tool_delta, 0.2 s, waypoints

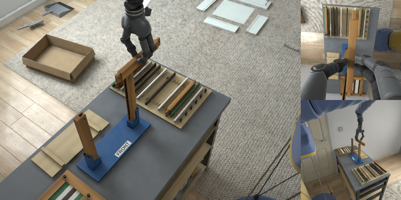R -63 760 863, 1 100 1, 80 0 -60, 14, tips 0 -18 175, 15 18 178, -15 18 177. Base. Camera 1189, -2 76 65, 100 2 0

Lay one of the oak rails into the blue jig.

R448500503500499500486t500520491i500482493m500482493
